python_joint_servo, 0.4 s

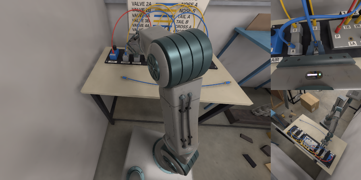R joints -54 21 -24 97 -30 22 50, 628 310 71, 73 11 -67, 15 -99 0, 13. Torso joints 249. Base. Camera -4 168 453, 59 14 -79, 24 -97 0
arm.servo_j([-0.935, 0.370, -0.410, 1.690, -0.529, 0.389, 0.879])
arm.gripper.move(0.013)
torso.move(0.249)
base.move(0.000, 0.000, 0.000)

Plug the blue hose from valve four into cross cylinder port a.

arm.servo_j([-0.932, 0.368, -0.406, 1.688, -0.525, 0.394, 0.873])
arm.gripper.move(0.028)
